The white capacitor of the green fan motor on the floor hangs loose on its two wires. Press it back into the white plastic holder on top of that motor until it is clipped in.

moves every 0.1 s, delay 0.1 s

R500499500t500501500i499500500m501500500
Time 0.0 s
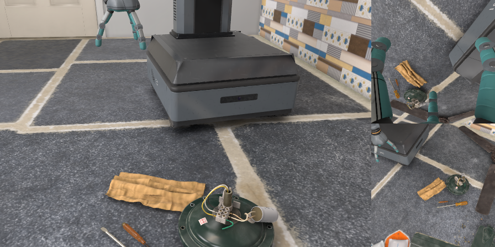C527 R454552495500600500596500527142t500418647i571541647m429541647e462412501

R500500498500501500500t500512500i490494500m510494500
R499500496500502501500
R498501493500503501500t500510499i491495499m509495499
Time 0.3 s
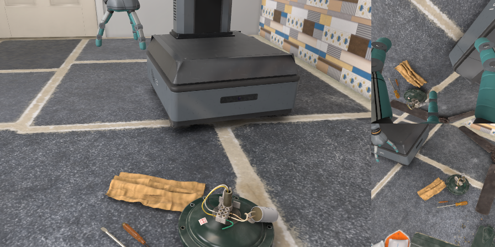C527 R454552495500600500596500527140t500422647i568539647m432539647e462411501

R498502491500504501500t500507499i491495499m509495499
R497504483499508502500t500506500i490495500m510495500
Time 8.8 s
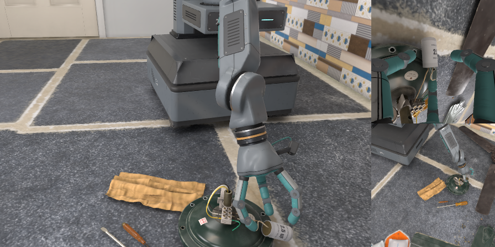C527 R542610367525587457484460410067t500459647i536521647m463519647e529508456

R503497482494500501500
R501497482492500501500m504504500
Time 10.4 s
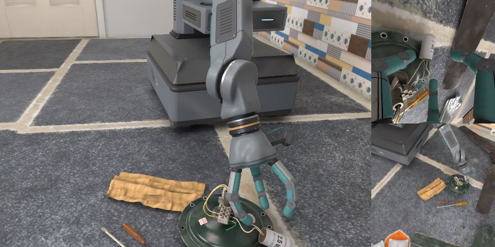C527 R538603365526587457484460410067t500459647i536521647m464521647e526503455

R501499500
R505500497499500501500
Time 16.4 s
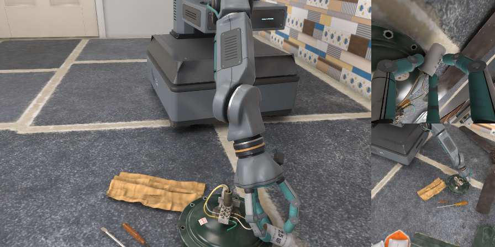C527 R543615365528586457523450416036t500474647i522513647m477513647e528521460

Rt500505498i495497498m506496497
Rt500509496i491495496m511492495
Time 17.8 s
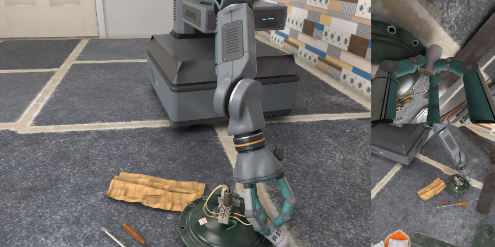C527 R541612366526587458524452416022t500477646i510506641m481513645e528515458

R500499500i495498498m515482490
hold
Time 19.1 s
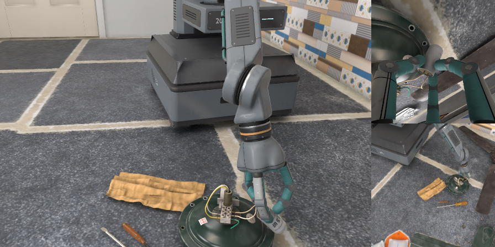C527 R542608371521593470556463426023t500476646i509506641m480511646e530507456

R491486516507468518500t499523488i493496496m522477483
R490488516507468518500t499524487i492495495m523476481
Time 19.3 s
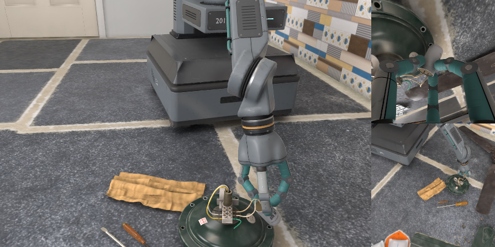C527 R541606374517596476571472435022t500476646i509506641m480511646e531504456

R489489514507468518500
R488491513507468517500i493495496
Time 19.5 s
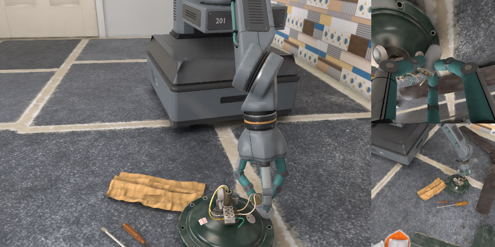C527 R539604377509598484586484452022t500477646i509506641m480511646e533502455

R488492511507467516500t499522488
R489494510507467516500
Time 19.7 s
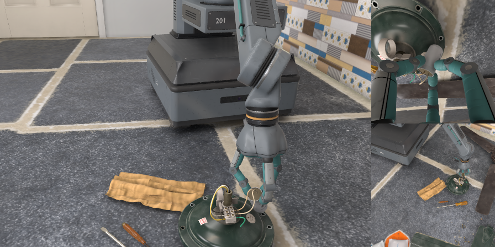C527 R537602379503599488594494467022t500477646i509506641m480511646e534502455

R490495509507467516500
R492496507507467516500t499523488i494496497m523476481
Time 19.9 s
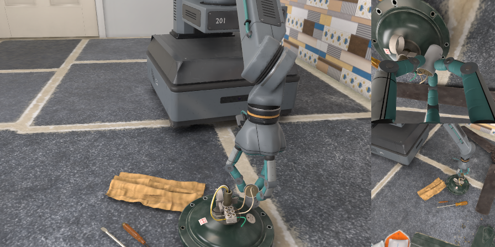C527 R535602381496600492599503484022t500476646i509506641m480511646e536503455

R493497506507467516500
R494498506506468516500
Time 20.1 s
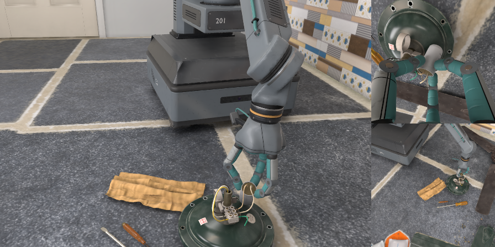C527 R533601382489599494599511502022t500477646i509506642m480511646e537504456

R495499506506468517500
R496500506506468517500t499523488i495497497m523475481
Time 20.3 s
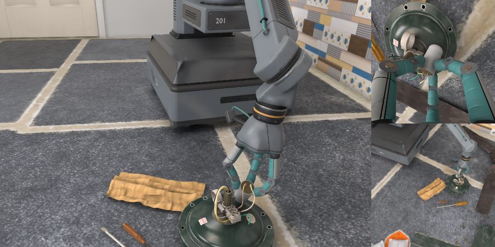C527 R532601382483598495597517516022t500477646i509506642m480511646e539504456

R498500505506468518500
R499501504507468518500
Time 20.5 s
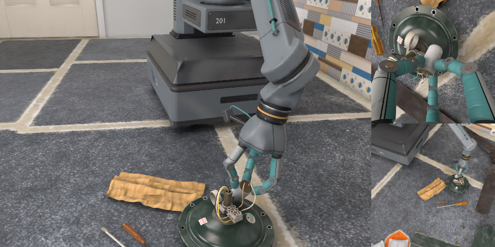C527 R531602384473596494589527537022t500477646i509506642m480511646e542503456

R499501504507469519500t499523488i496497498m522475481
R500502504507470520500
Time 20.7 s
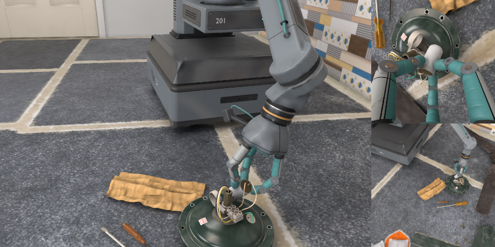C527 R531602384467594493581532548022t500477646i509506642m480511646e544502456

R500502504507470521500
R501503503507470522500t499524487i497497498
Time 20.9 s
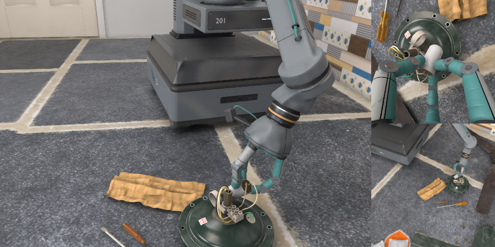C527 R530602385459591491569537562022t500477646i509506642m480511646e547503456

R500503503507471523500
R501504502507472524500
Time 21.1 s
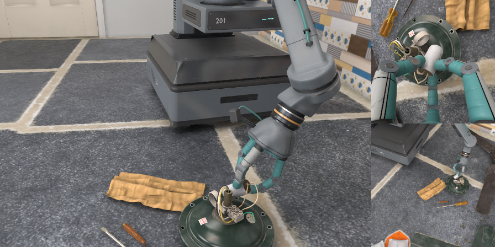C527 R530603386449585486549542576022t500477646i509506641m480511646e551504457

R501504502506473524500t499523488i498496500
R501505502506474525500
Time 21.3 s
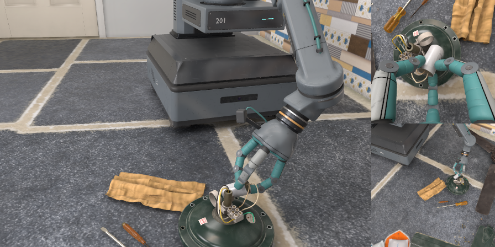C527 R530603386443580482536544582022t500477645i509506641m480511646e553504458

R501505504506476525500
R502505504506478525500
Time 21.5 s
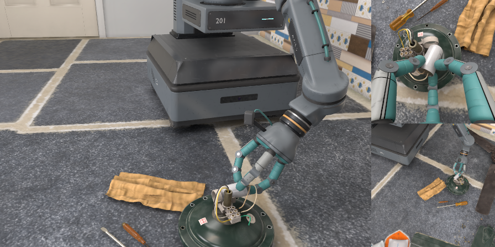C527 R530604386436573476518544588022t500477645i510506642m480511646e556507459

R502506503505480524500
R502505502504483522500
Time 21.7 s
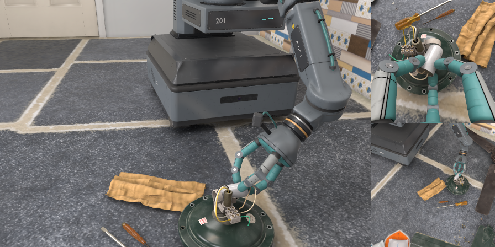C527 R530604386430565471501542591022t500477646i510505642m480511646e558510460

R501505502503485519500
R501505502502488517500
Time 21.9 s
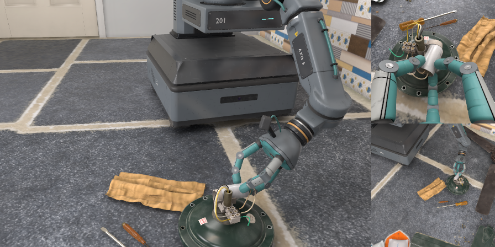C527 R530605387426557465487539591022t500477646i510505643m480511646e560514462

R501504502501490514500t499523488i498498498
R500504502501493512500t499523488m522476481
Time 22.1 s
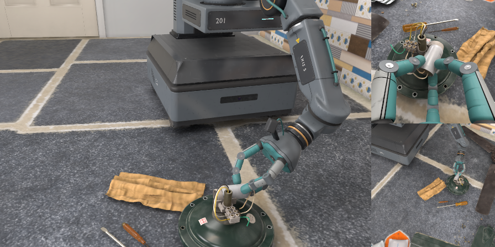C527 R530606387423550460477536590022t500477646i510505643m480511646e562517463

R500502501500494509500t499523488
R500501501500496506500t499523488i498498499
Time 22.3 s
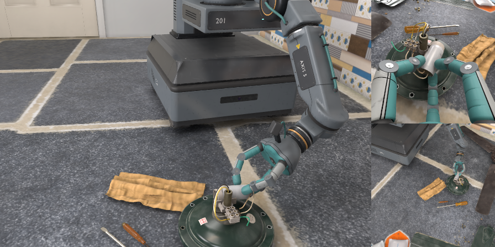C527 R530606387421544457469533589023t500477645i510505642m480511645e562522465

Rt499523488m522476482
Rt499523488
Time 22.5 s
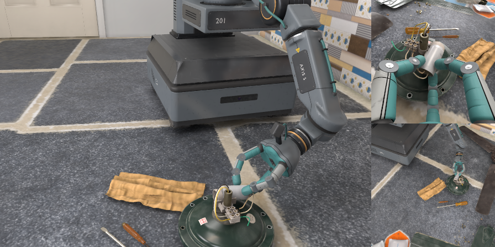C527 R530607387421542455467532589023t500477645i510506642m480511645e562523466

Rt499523488
Rt499523488
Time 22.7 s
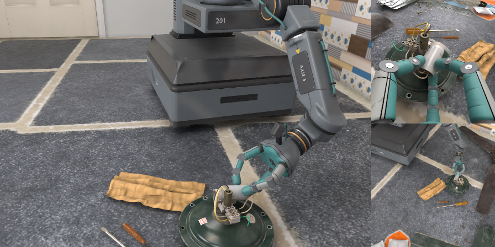C527 R530607387421541455466532588023t500477645i510506642m480511645e563523466

Rt499523488
Rt499523488i499498500
R500500500503499501500t499523488
R500501499506498502500t499523488
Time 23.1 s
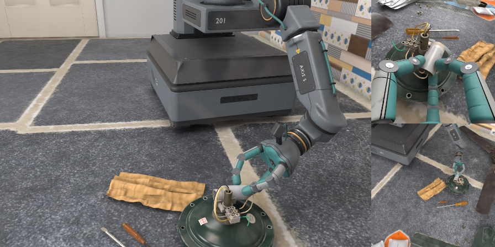C527 R530607387421541455466532588023t500477645i510505642m480511645e563523466

R500503499508497503500t499523488
R500503499509497503500t499523488
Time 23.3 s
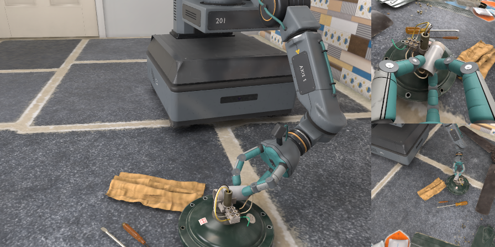C527 R530607387421541455464527589023t500477645i510505642m480511645e562524466

R498502499t499523488
R497500498504498501500t499523488
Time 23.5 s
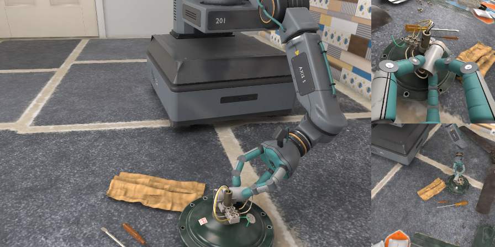C527 R530608387421542456463524590023t500477645i510506642m480511645e562525466

R497501499t499523488
R498502499t499523488
